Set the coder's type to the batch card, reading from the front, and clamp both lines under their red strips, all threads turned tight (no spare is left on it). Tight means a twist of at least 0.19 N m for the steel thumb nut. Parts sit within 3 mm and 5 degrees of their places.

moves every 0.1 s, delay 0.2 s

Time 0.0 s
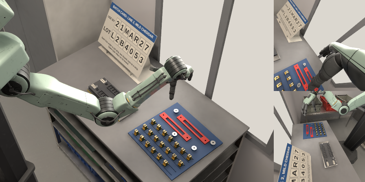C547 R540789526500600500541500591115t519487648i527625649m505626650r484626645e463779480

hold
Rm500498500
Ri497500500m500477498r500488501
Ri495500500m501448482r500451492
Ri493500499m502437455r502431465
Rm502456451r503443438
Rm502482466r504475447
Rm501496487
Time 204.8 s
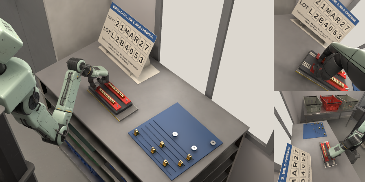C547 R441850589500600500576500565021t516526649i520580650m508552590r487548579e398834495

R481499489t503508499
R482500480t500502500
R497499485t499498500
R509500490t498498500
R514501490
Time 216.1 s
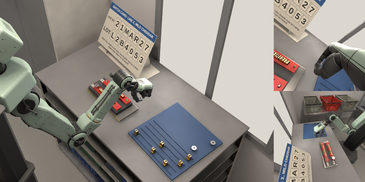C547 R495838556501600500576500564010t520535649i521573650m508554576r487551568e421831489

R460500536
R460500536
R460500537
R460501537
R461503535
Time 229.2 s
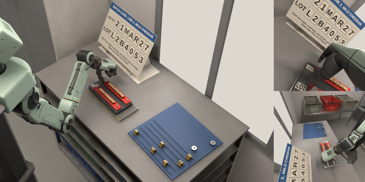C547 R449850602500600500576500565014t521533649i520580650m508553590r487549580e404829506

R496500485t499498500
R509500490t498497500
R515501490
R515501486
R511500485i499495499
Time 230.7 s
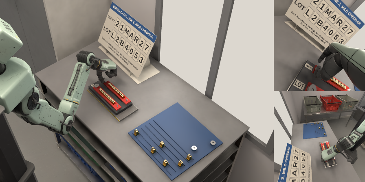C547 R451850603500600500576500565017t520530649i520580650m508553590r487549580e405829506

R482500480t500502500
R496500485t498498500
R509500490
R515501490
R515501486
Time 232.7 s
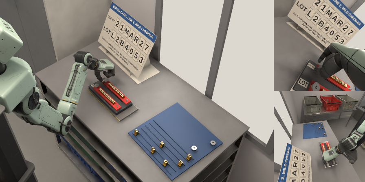C547 R449850600500600500576500565014t521533649i520580650m508553590r487549580e403830504

hold
hold
R500493499t500499500i500501500
R501487499t499497500i499503500
R507482494
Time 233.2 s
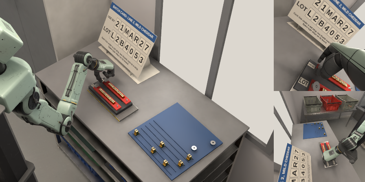C547 R449849600500600500576500565015t520532649i520580650m508553590r487549580e403830504

R515480486
R526482477
R534487469
R538492465
R539496464
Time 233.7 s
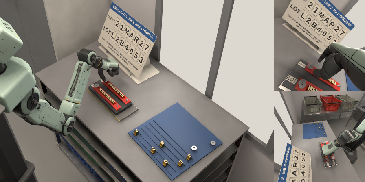C547 R461839588500600500576500565019t519529649i520583650m508553590r487549580e408830502

R539498465
R539499465
R539500464
R538500464
R538500464
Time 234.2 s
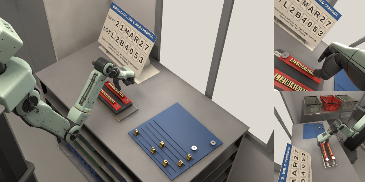C547 R483838568500600500576500565019t519529649i520583650m508553590r487549580e415831494

R539500464
R539500465
R539500465
R539500464
R538500464
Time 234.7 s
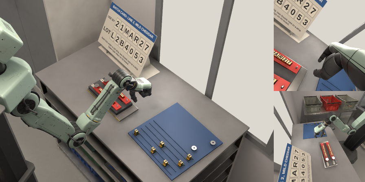C547 R502838550500600500576500565019t519529649i520583650m508553590r487549580e424830487

R538500464
R539499465
R539499465
R539500464
R538500464
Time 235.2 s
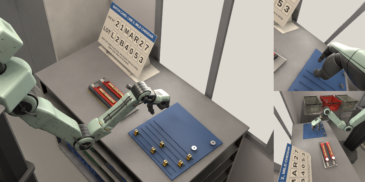C547 R524838530500600500576500565019t519529649i520583650m508553590r487549580e436826481

R538500464
R539500464
R539501464
R538504465
R538507466
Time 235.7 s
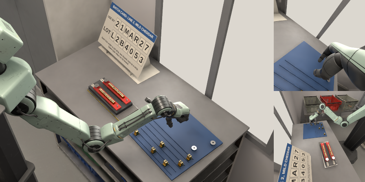C547 R545839509499600500576500565020t519529649i520583650m508553590r487549580e449819473

R535511467
R531516471
R523520479
R514520487
R506516494
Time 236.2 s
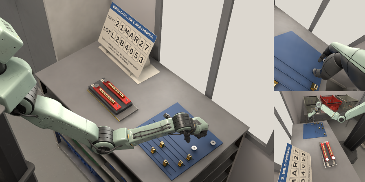C547 R564847492499600500576501565020t519529649i520583650m508553590r487549580e460810466

R502511498
R500506500
hold
hold
hold
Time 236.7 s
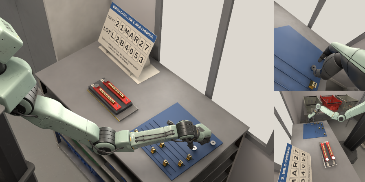C547 R565851491500600500576500565020t519529649i520583650m508553590r487549580e460810465

R500500500
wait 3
R500505500
R500511500
R499517500
R499518500
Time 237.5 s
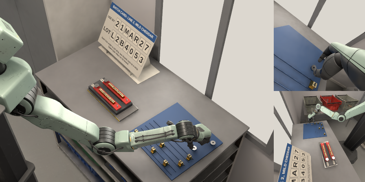C547 R565853491500600500576500565020t519529649i520583650m508553590r487549580e460810465

R499515500
R499510500
R500505500
hold
hold
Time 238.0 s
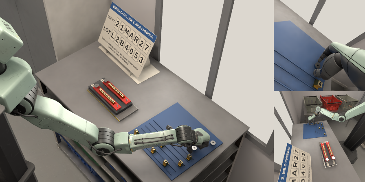C547 R565861491500600500576500565020t519529649i520583650m508553590r487549580e459811465

R499500500
Rt500504500i500498500
Rt501507500i501494500
hold
Rt500505500i501494500
Rt500501500i501494500
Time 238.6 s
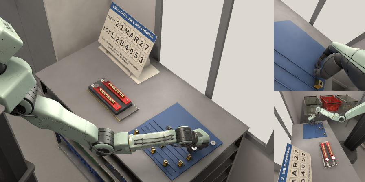C547 R564861491500600500576500565013t520534649i520579650m508553590r487549580e459812465

Rt500503499i500496499
Rt501507498i501493498m500500497r500500497
Rt501512497i501491497m500499496r500500496
R500499500
R500493501t500511497i501490497m500500496r500500497
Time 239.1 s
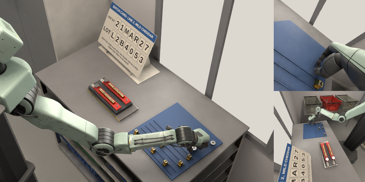C547 R564861491500600500576500565009t520536649i521576650m508553588r487549578e459812465

R500485501m500500496r500500497
R498472502m500500496r500500497
R493463504m500500496r500501497
R482462511
R470468518m500500496r500501497
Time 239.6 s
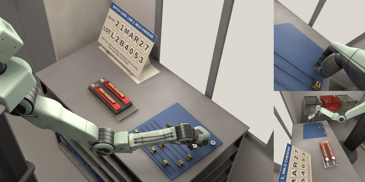C547 R564852492501600500576500565008t520537648i521576650m508552582r487549573e459811466

R461476524
R457485527m500501497r500501497
R454492529
R453497529
R453500529
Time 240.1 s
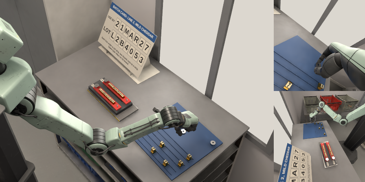C547 R545838503501600500576499564008t520537648i521576650m509553576r487551568e447821471

R453500530
R453500530
R453501529
R453501529
R453500529
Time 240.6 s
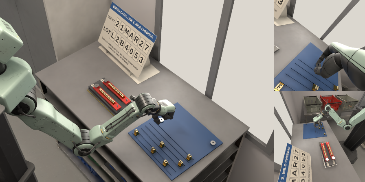C547 R520838519501600500576499564009t520537648i521576650m509554576r487551568e430830476

R454500529
R454501529
R454502529
R454502529
R455503527
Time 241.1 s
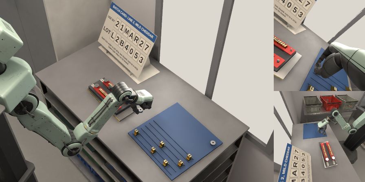C547 R492838537501600500577500564009t520537648i521576650m509554576r487551568e414835479

R459505525
R467508521
R475509516
R484509509
R492508504
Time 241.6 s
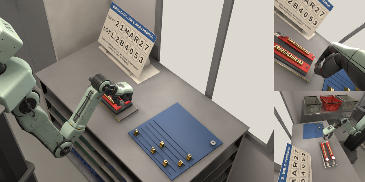C547 R473841549501600499576500564009t520537648i521576650m509554576r487551568e404837479

R498504502
hold
R500500500
hold
hold
